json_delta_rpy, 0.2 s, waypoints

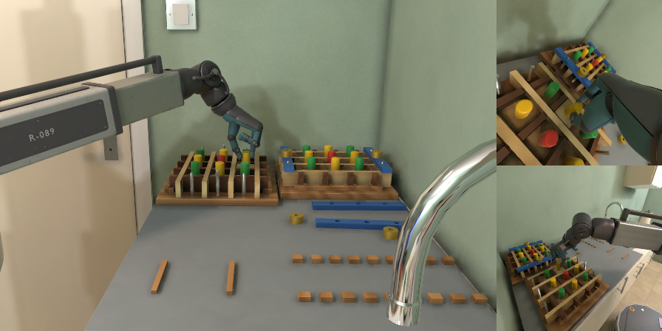R 683 364 1015, 0 1 -100, 100 -2 0, 1, tips 15 32 122, 16 63 122, 7 33 70, -8 29 64, -17 31 57. Base. Camera 367 -769 1338, 26 92 -29, 96 -27 1

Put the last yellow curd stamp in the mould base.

{"arm": {"position": {"x": 0.3, "y": 0.8, "z": -6.2}, "grip": 0.00, "thumb": {"thumb_x": 1.8, "thumb_y": 15.0, "thumb_z": -5.1}, "index": {"index_x": 2.1, "index_y": -15.6, "index_z": -4.1}, "middle": {"middle_x": 0.0, "middle_y": 0.1, "middle_z": -0.3}, "ring": {"ring_x": -0.3, "ring_y": -0.7, "ring_z": -0.7}, "little": {"little_x": 0.8, "little_y": -0.9, "little_z": 1.6}}, "base": {"forward": 0.5, "left": -0.5, "turn_left": 0.0}}
